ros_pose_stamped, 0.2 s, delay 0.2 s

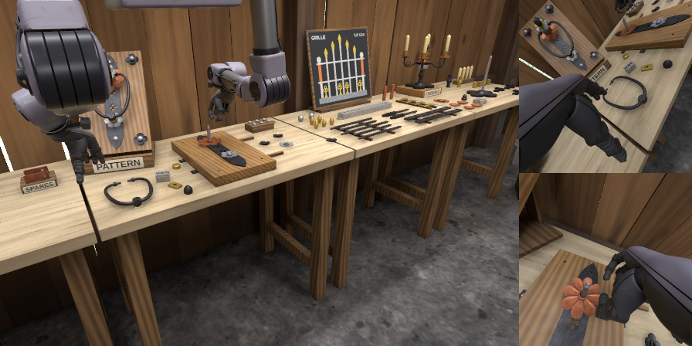R 442 -266 946, -2 23 -97, 99 -14 -5, 13, tips 15 27 109, 23 66 109, 5 43 73, -11 41 65, -27 37 59. L 160 220 974, 0 0 -100, -88 48 0, 96, tips 15 12 123, 26 -105 124, 5 -106 125, -16 -106 122, -40 -102 103. Base. Camera -742 254 1323, 77 -47 -43, -53 -85 -3
right_pose: {position: {x: 0.4417, y: -0.2656, z: 0.9460}, orientation: {x: -0.752, y: -0.649, z: -0.069, w: 0.092}}
right_gripper: {position: 0.0127}
right_thumb: {thumb_x: 0.0151, thumb_y: 0.0269, thumb_z: 0.1087}
right_index: {index_x: 0.0226, index_y: 0.0657, index_z: 0.1094}
right_middle: {middle_x: 0.0050, middle_y: 0.0435, middle_z: 0.0734}
right_ring: {ring_x: -0.0114, ring_y: 0.0408, ring_z: 0.0647}
right_little: {little_x: -0.0270, little_y: 0.0374, little_z: 0.0591}
left_pose: {position: {x: 0.1604, y: 0.2204, z: 0.9736}, orientation: {x: -0.510, y: 0.860, z: 0.000, w: 0.001}}
left_gripper: {position: 0.0960}
left_thumb: {thumb_x: 0.0150, thumb_y: 0.0120, thumb_z: 0.1231}
left_index: {index_x: 0.0259, index_y: -0.1054, index_z: 0.1244}
left_middle: {middle_x: 0.0050, middle_y: -0.1062, middle_z: 0.1253}
left_ring: {ring_x: -0.0161, ring_y: -0.1063, ring_z: 0.1217}
left_little: {little_x: -0.0397, little_y: -0.1020, little_z: 0.1032}
base: {forward: 0.0000, left: 0.0000, turn_left: 0.000}

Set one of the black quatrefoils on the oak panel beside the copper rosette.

right_pose: {position: {x: 0.4179, y: -0.3603, z: 0.9293}, orientation: {x: -0.770, y: -0.626, z: -0.083, w: 0.091}}
right_gripper: {position: 0.0130}
right_thumb: {thumb_x: 0.0151, thumb_y: 0.0266, thumb_z: 0.1085}
right_index: {index_x: 0.0222, index_y: 0.0664, index_z: 0.1093}
right_middle: {middle_x: 0.0050, middle_y: 0.0434, middle_z: 0.0739}
right_ring: {ring_x: -0.0115, ring_y: 0.0404, ring_z: 0.0662}
right_little: {little_x: -0.0267, little_y: 0.0379, little_z: 0.0586}
left_pose: {position: {x: 0.1601, y: 0.2199, z: 0.9736}, orientation: {x: -0.510, y: 0.860, z: 0.000, w: 0.001}}
base: {forward: -0.0001, left: -0.0002, turn_left: 0.000}
